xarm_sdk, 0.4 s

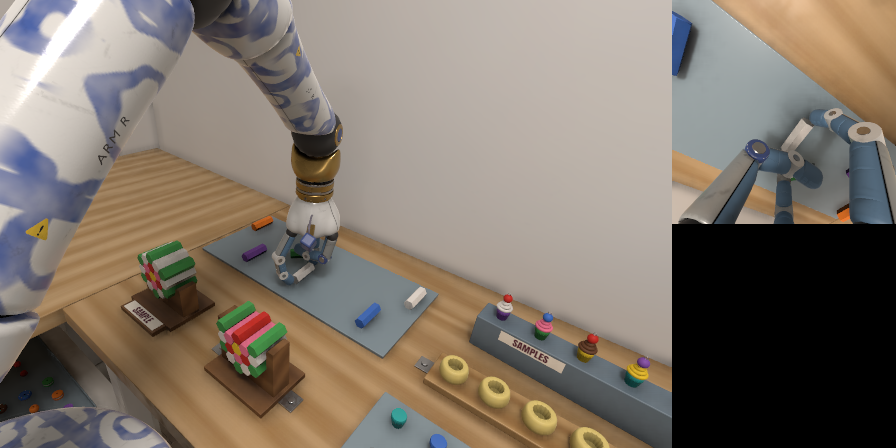R 569 41 845, 0 0 -100, 7 100 0, 58, tips 0 29 102, 36 21 147, -36 20 146. Base. Camera 81 -240 1252, 79 39 -48, 47 -88 7
arm.set_servo_cartesian([568.8, 41.0, 845.4, -179.8, 0.1, 176.1])
arm.set_gripper_position(348)
arm.move_thumb(0.0, 28.7, 102.1)
arm.move_index(35.6, 20.8, 146.6)
arm.move_middle(-35.8, 20.4, 146.3)
base.move(0.0, 0.0, 0.0)

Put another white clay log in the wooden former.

arm.set_servo_cartesian([568.9, 40.9, 843.1, -179.8, 0.2, 176.1])
arm.set_gripper_position(324)
arm.move_thumb(0.0, 27.7, 102.0)
arm.move_index(31.6, 17.8, 146.6)
arm.move_middle(-31.8, 18.4, 146.3)
base.move(-0.1, -0.2, 0.0)
